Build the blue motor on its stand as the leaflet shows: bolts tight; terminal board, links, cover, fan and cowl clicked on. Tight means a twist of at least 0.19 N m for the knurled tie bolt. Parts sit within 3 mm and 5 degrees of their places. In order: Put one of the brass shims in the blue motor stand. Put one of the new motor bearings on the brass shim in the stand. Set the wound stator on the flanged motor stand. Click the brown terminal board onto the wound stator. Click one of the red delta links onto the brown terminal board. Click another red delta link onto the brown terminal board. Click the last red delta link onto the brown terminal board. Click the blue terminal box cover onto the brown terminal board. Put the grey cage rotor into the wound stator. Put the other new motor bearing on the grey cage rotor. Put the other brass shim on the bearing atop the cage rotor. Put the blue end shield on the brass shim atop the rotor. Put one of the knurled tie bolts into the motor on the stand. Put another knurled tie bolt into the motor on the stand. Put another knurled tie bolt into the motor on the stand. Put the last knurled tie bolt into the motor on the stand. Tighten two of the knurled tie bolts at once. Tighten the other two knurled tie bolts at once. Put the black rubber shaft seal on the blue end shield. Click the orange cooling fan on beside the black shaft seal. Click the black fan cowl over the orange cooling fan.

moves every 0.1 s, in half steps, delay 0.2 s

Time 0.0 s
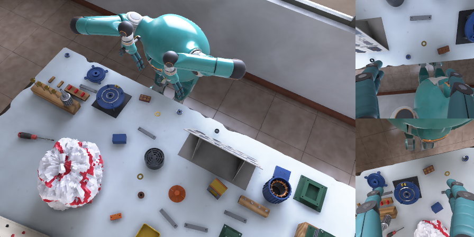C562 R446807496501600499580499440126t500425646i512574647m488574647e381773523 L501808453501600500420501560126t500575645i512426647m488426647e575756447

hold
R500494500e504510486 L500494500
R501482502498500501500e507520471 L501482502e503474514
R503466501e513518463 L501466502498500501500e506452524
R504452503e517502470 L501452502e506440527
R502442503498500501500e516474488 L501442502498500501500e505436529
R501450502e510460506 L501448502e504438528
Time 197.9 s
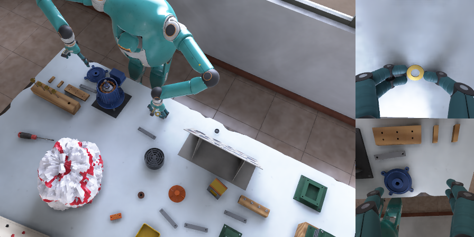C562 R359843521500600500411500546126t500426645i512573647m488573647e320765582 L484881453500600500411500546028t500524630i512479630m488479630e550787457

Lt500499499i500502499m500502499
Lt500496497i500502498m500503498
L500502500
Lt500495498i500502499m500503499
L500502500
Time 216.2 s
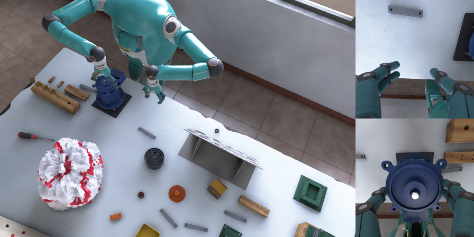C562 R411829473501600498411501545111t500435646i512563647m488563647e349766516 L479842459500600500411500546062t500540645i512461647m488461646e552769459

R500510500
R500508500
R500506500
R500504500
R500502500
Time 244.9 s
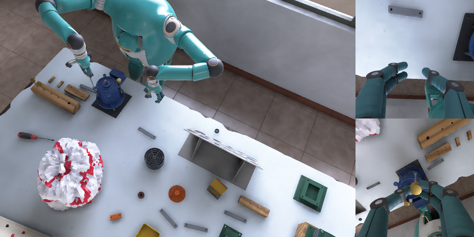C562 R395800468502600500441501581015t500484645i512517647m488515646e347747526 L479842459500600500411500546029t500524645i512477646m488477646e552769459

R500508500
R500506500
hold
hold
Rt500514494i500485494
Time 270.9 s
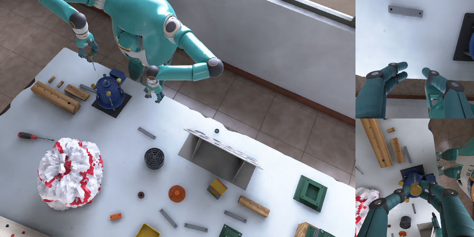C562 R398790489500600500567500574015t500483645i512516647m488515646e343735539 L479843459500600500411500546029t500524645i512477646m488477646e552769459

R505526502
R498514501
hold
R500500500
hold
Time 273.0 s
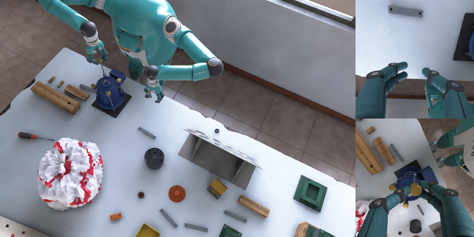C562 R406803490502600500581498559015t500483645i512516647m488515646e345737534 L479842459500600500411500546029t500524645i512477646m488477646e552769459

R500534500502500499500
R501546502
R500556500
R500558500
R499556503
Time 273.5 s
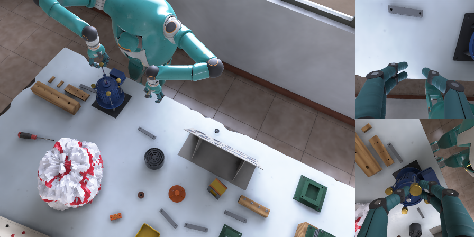C562 R406811490503600501581497559015t500483645i512516647m488515646e344740532 L479843459500600500411500546029t500524645i512477646m488477646e552769459

R499552503
R500538500
R500524500500498500500e502506495
R500510500
R501502502
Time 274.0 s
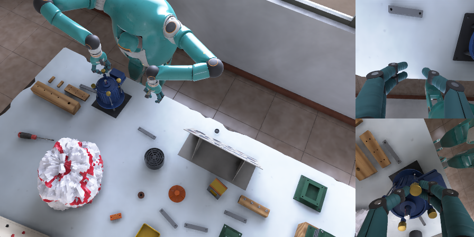C562 R405825490503600501581497559015t500483645i512516647m488515646e344747529 L479842459500600500411500546029t500524645i512477646m488477646e552769459

hold
R500500500
hold
R500500500
R499502498503500501500
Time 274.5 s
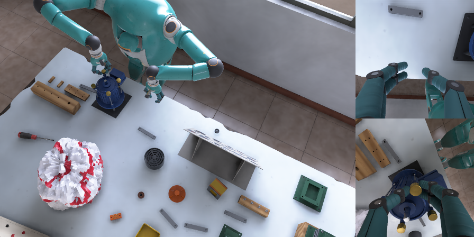C562 R405826490503600501580497559015t500483645i512516647m488515646e344747529 L479843459500600500411500546029t500524645i512477646m488477646e552769459

R499506498504502500500
R499506498
R499506498
R500504500
R500504500
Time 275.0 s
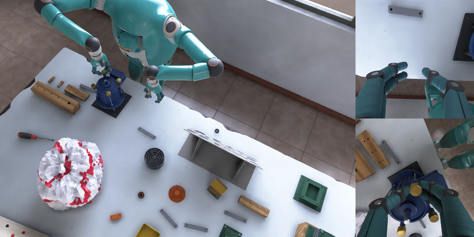C562 R405827490503600503581496559015t500483645i512516647m488515646e344748528 L479843459500600500411500546029t500524645i512477646m488477646e552769459

R500504500
R500504500
R500504500
R500504500
R500504500
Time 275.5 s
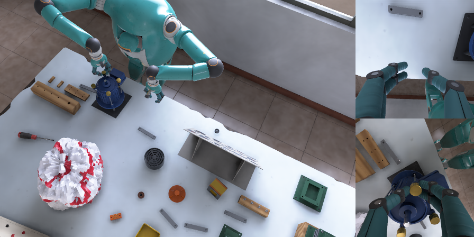C562 R405828490503600503581496559015t500483645i512516647m488515646e344749527 L479842459500600500411500546029t500524645i512477646m488477646e552769459

hold
hold
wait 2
R500494500
R498490501
R498486501501498502500
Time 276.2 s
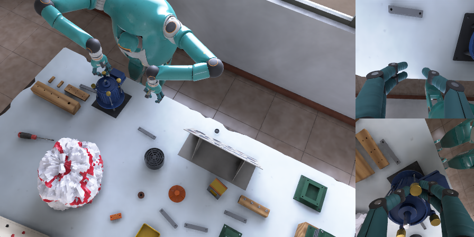C562 R405829490503600503581496559015t500483645i512516647m488515646e344749527 L479842459500600500411500546029t500524645i512477646m488477646e552769459

R498482501
R500484500
hold
hold
hold
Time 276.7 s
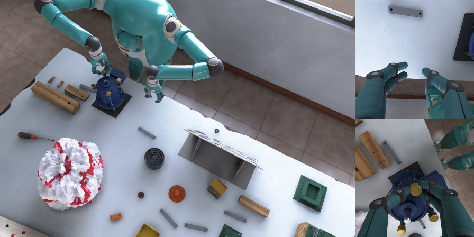C562 R405826490502600503580497559015t500484645i512516647m488516646e344748528 L479842459500600500411500546029t500524645i512477646m488477646e552769459

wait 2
R500502500503500501500
R502502499
R502504499
R500504500
R500504500
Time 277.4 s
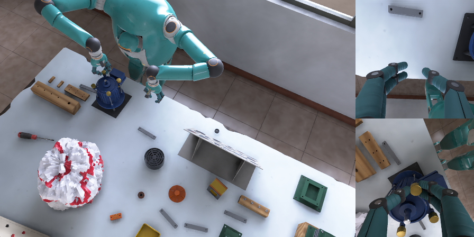C562 R405827490501600505580496559015t500484645i512516647m488516646e345748527 L479843459500600500411500546029t500524645i512477646m488477646e552769459

R500504500
R500504500
R500504500
R500504500
R500504500
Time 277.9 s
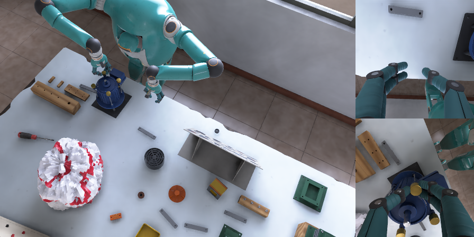C562 R405828490501600505580496559015t500484645i512516647m488516646e345749526 L479842459500600500411500546029t500524645i512477646m488477646e552769459

R500504500
hold
R500500500
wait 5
Rt500507497i500493497m500494498
R502498499t500501500i500499500m500499500
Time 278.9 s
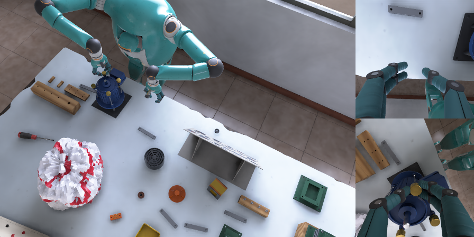C562 R405828490501600504580496559015t500483645i512516647m488516646e345749526 L479842459500600500411500546029t500524645i512477646m488477646e552769459

Rt500499500i500501500m500501500
R500496500t500498500i500503500m500503500
Rt500497500i500504500m500504500
Rt500495500i500506500m500506500
Rt500495500i500505500
hold
Rt500498500m500502500 L498500501500498500500t500501500i500499500m500499500
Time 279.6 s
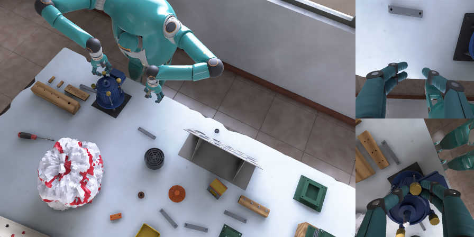C562 R405828490501600504580496559025t500478645i512521647m488521646e345749527 L479842459500600500411500546029t500524645i512477646m488477646e552769459

R500490500496500502500 L493496499500490500500
R500480500494496501500t500499500i500501500m500501500 L484490499500478500500
R500480500496470500500 L470482498500458500500t500501500m500499500
R500486500497442499500 L456474498502438499500
R500490500497422499500 L443468498503420501500
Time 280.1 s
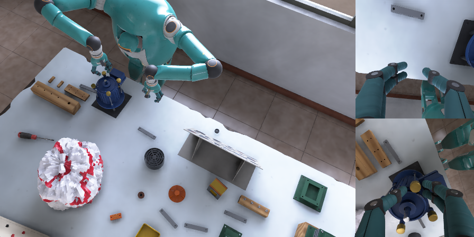C562 R405825490501600502578498563031t500475645i512524647m488524647e345747527 L476841459500600499406500535031t500525645i512477646m488477646e551770458

R500492500500410500500 L436462497500410500500
R500494500500404500500 L433460497502406499500e432494468
R500496500499402498500 L433462497502404499500e432488472
R500496500499404498500 L433466497502404499500e431490475
R501496502500404500500 L433468497502404499500e431490480
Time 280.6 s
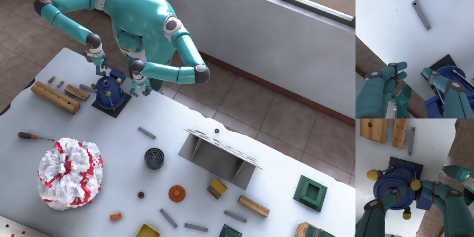C562 R405823490500600500509500600032t500475645i512524647m488524647e343750528 L460831458500600500410500457032t500525645i512477646m488476646e536771450

R501498502500404500500 L433472497500404500500
R502496499500404500500 L429472498500406500500
R500500500502404499500e498510496 L429480498503406501500
R500496500500402500500 L427482495501404502500
R500496500500404500500 L426486496500404500500
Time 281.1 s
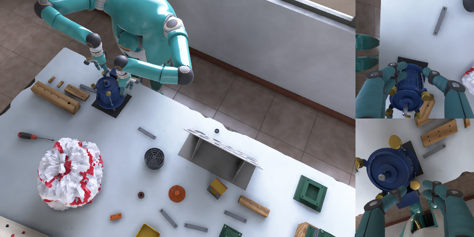C562 R406822490500600500427500568032t500475645i512524647m488524647e342754527 L441823458501600500477500403032t500525645i512477646m488476646e516768444

R500496500500404500500 L427488498500406500500
R500498500502404499500 L434492498500416500500
R503498501501402497500e497510499 L443496498500428500500
R500498500499402498500 L460498496500448500500
R500496500500404500500 L477500499501468502500
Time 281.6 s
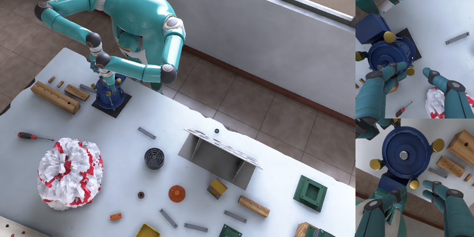C562 R406821490500600500401500484032t500475645i512524647m488524647e341757527 L422820457500600500558500419032t500525645i512477646m488476646e497766444

R500496500500404500500 L488500499501484502500
R502498499500404500500
R500498500500404500500e501508497
R500498500502404499500 Le503492501
R501496502502404499500
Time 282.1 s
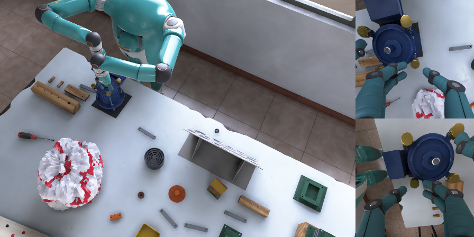C562 R406820490500600500453500412032t500475645i512524647m488524647e341761526 L417820456500600500574500433032t500525645i512477646m488476646e491765445

R503498501500404500500
R502498499500412500500
R500498500500426500500
R500498500500448500500
R500500500500468500500
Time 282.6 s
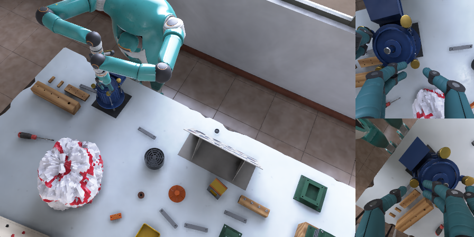C562 R406819490500600500537500407032t500475645i512524647m488524647e340763526 L417820456500600500574500433032t500525645i512477646m488476646e491764445

R500500500500484500500
hold
hold
R500504500500494500500e501496502 L500504500500494500500
R500508500500482500500 L500510500500486500500
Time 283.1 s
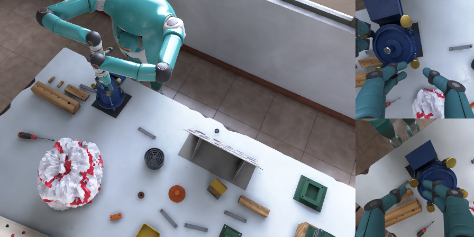C562 R406819490500600500556500417032t500475645i512524647m488524647e340765525 L417820456500600500574500433032t500525645i512477646m488476646e491764445

R498514501500468500500 L500518500500474500500
R498522501502458499500 L500526500500466500500t500499500
R500526500500462500500 L499526498500472500500t500496499i500502500m500503500
R500528500500472500500i500499500 L499526498500482500500t500499500i500499500m500500501
R501524502500486500500t500503499i500496499m500497499 L500522500i500501500m500501500
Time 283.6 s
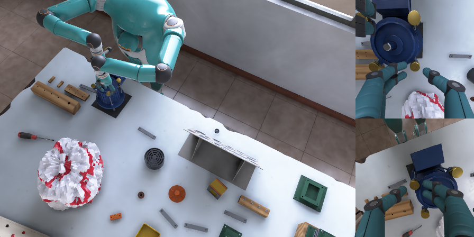C562 R406823490500600500575500434032t500475645i512524647m488524647e340767526 L417824456500600500586500449031t500525645i512477646m488476646e491766445

R501518502500496500500t500499500i500499500m500499500 L500518500500498500500
R500510500t500501500 L500510500
Ri500501500
hold
R500500500
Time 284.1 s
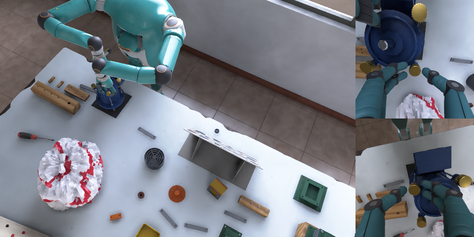C562 R406828490500600500581500441030t500476645i512523647m488523647e340770525 L417829456500600500589500454029t500524645i512478646m488477647e491768445

Rt500503500i500496500m500496500 Lt500496500i500503500m500504500
Rt500510500i500495500m500490500 Lt500495500i500509500m500505500
Rm500495500 Li500506500
Rt500499500i500495500m500495500 Lt500495500m500505500
Ri500495500m500496500 Lt500501500i500504500m500505500
Ri500495500m500499500 Lt500499500i500501500m500502500
Rt500509498i500497499m500496499 Lt500493498i500504499m500503499
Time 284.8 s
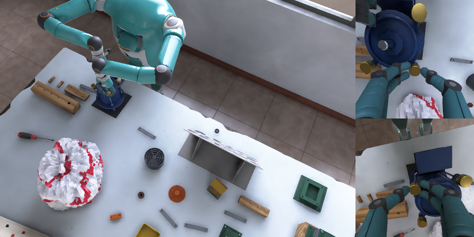C562 R405828490500600500581500441020t500480646i512517647m488517647e340770525 L417829456500600500589500454019t500520646i512484646m488483647e491768445

Rt500514496i500495497m500494497 Lt500486495i500508497m500507497
R500500500500508500500t500512497i500497498 L500500500500508500500t500482492i500512495m500511495
R500500500500546500500t500512497i500495498m500493497 L500500500500546500500
R502500499500586500500t500513496i500493498m500491497e500490500 L500498500498588501500t500483493i500513495m500511496
R502500499498606501500t500514495i500492497m500490496 L498498501498606501500
R502500499498610501500t500516493i500490496m500488495 L498498501498610501500
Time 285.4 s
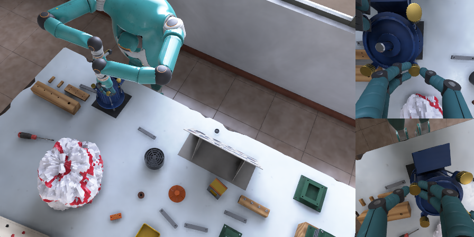C562 R405828490500600500572500430016t500482645i512515646m488515646e340770525 L417829456500600500581500442015t500518645i512485646m488486646e491768445

R502500499498610501500t500517493i500489496m500487495 L498498501498610501500
R502500499500610500500e501488502 L500498500498610501500
R501498497499610498500 L500498500498610501500
R499498498498610501500 L500498500498610501500
R500500500498610501500 L500498500498610501500
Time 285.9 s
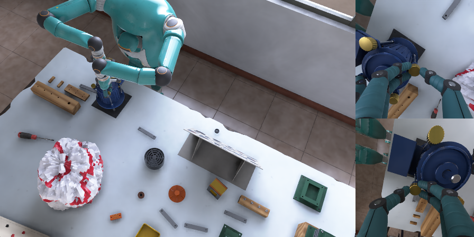C562 R406828490500600501478501402015t500483645i512514646m488515646e340768525 L417829456500600500492500400015t500518645i512486646m488486646e491770444

R500500500498610501500e500486500 L500498500498610501500
R500498500498610501500 L500498500498610501500
R500498500501610502500 L501498502498612501500
R500500500500610500500 L500498500496610502500e501496502
R498500501498610501500 L500498500498610501500
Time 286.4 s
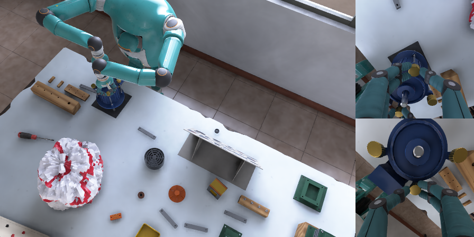C562 R406828490500600500405500470015t500483645i512514646m488515646e340765525 L417829456500600500410500456015t500518645i512486646m488486646e491772444

R498498501498612501500 L500498500498610501500
R498500501500610500500e503486501 L502498499498610501500
R498500501500610500500 L502498499498610501500
R501498502501610502500 L500498500498610501500
R501498502501610502500 L500498500498610501500
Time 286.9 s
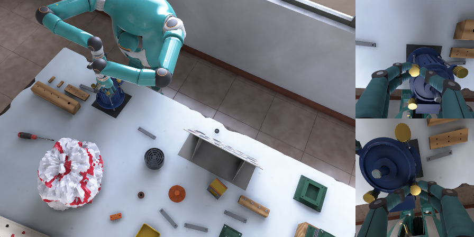C562 R406828490500600500426500567015t500483645i512514646m488515646e341762526 L417829456500600500417500556015t500518645i512486646m488486646e491773444

R501500502500610500500e503484501 L502498499498610501500
R501498502500610500500 L500498500498612501500
R501498502500610500500 L500498500498612501500
R501498502500610500500 L499498498498610501500
R501498502500610500500 L499498498498610501500
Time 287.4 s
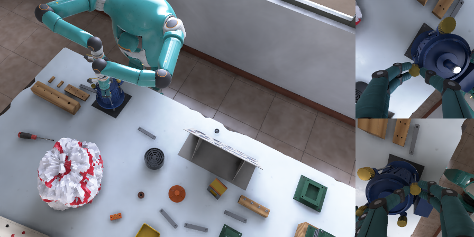C562 R405828490500600500520500598015t500483645i512514646m488515646e341759526 L417829456500600500507500600015t500518645i512486646m488486646e490774444

R501498502500610500500e507482501 L500498500498610501500e501494502
R503498501501610502500t500513495i500492497m500490497 L500498500498610501500t500487495i500509497m500508497
R503498501501610502500t500504499i500497499m500497499 L499498498500610500500t500496499i500503499m500503499
R503498501498602501500t500499500i500501500m500501500 L499498498500602500500t500501500i500499500m500499500
R500498500498564501500t500498500i500502500m500502500 L500498500498564501500t500502500i500498500m500498500
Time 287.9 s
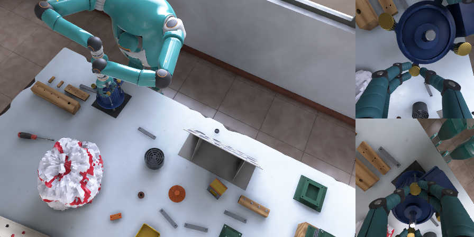C562 R405828490500600500595500532015t500482645i512514646m488515646e342755526 L417829456500600499590500544015t500518645i512486646m488486646e491774444

R500500500500516500500t500497500i500504500m500504500 L500498500500516500500t500503500i500497500m500496500
R500500500502458499500t500497500i500504500m500504500 L500500500502458499500t500503500i500497500m500496500
R500500500502412499500t500497499i500504500e497508499 L500502500502412499500i500497500
R500500500499392498500t500499499i500503500m500503500 L500500500502394499500t500501500i500496500m500497500
R500500500499390498500i500503500 L500500500502390499500m500497500
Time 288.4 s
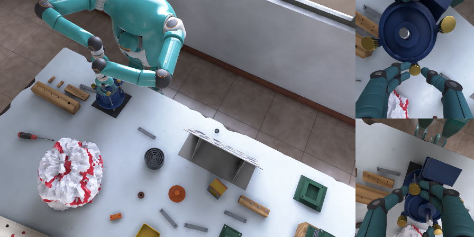C562 R406828490500600500600500497023t500478646i512518646m488519647e343755526 L417829456500600500599500511022t500522646i512483646m488483646e490775444

R500500500500390500500 L500500500500390500500
R500500500500390500500m500501500 L500500500500390500500
R500500500500390500500e499508498 L500500500502390499500i500499500
R502500499502390499500 L501500502502390499500
R502498499502390499500 L501498502502390499500
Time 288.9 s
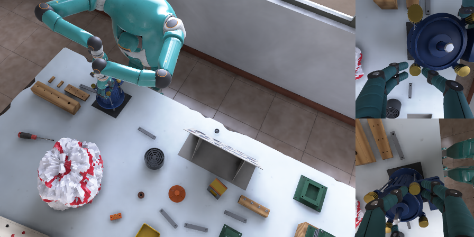C562 R406828490500600500554500584027t500477645i512521646m488521647e341758526 L417829456500600500542500591027t500523646i512479646m488479646e491774444

R500500500500390500500 L500498500502390499500m500499500
R500500500500390500500 L499500498500390500500e503490501
R500500500500390500500 L500500500500390500500
R500500500500390500500e498506501 L500498500502390499500
R500502500502390499500 L500502500502390499500
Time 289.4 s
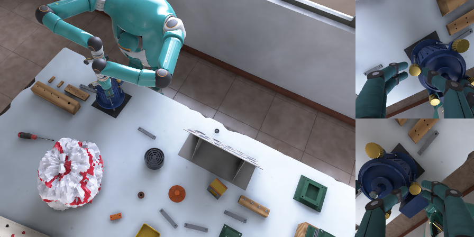C562 R406828490500600500454499589027t500477645i512522646m488522647e341762526 L417829456500600500443500582028t500523646i512478646m488478646e491773444

R500500500502390499500 L500500500502390499500
R500500500499390498500 L500500500503390501500
R500498500499390498500 L500500500500388500500
R500500500502390499500e499504498 L500500500502390499500
R500500500500390500500 L500500500502390499500
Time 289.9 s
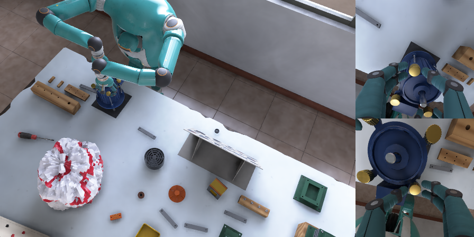C562 R406828490500600500400500505027t500477645i512522646m488522647e340765526 L417829456500600500400500492028t500523646i512478646m488478646e491772444

R500500500500390500500 L500500500502390499500
R500498500500390500500 L500498500502390499500
R500500500502390499500 L500498500502390499500e501488502
R500500500502390499500 L500500500502390499500
R500500500500390500500t500503500i500496500m500496500 L500500500502390499500t500495499i500504500m500503500
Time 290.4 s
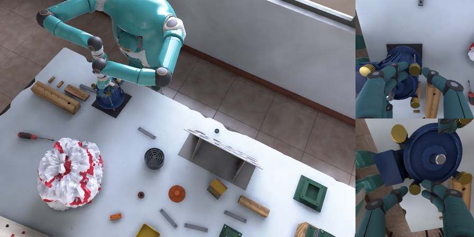C562 R406828490500600500445500416027t500477645i512522646m488522647e340767525 L417829456500600500457500410028t500523646i512478646m488478646e491772444

R500502500500390500500t500504500m500495500e499504498 L500502500502390499500t500494499i500505500m500509500
R500500500502390499500i500496500m500495500 L500500500500390500500m500504500
R500498500502390499500t500499500i500496500m500495500 L500500500502390499500t500501500i500505500m500504500
R500498500500398500500t500498500i500496500m500495500 L500498500502398499500t500501500i500505500m500504500
R500500500500436500500i500496500 L501500502502436499500t500496499i500502499m500503499
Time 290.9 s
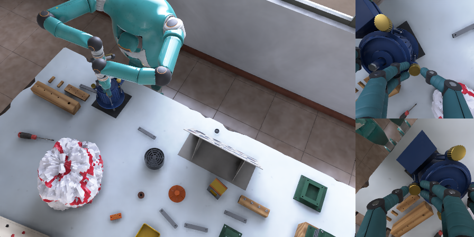C562 R406828490500600500545500410021t500480645i512518646m488518647e340769525 L417829456500600499556500417020t500519645i512482646m488483646e491770444

R500502500500476500500t500506498i500497499m500496498 L500500500t500488496i500506497m500507497
Rt500513496i500493497m500492496 L500500500500496500500t500484494i500509496m500510496
Rt500516495i500492497m500490496
Rt500511496i500494497m500493497 Li500510497m500510497
R500498500500508500500m500492497 L498498501500508500500t500486494m500511496
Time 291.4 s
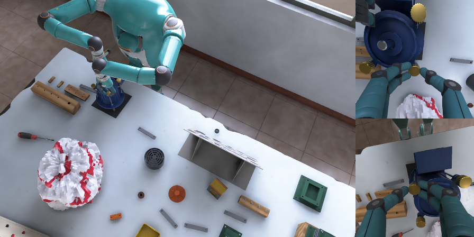C562 R406828490500600500582500443017t500480645i512514646m488514646e340771525 L417829456500600500589500454016t500518645i512485646m488485646e491769444

R502498499500548500500i500493498 L500498500498548501500t500485494i500510496
R502500499500588500500e501488502 L500498500498588501500
R503500501497606499500 L500498500500606500500t500484494i500511496m500511496
R501498502498610501500t500513496i500493497m500491497 L498498501500610500500
R501500502500610500500t500514495i500491496m500489496 L498498501499610503500
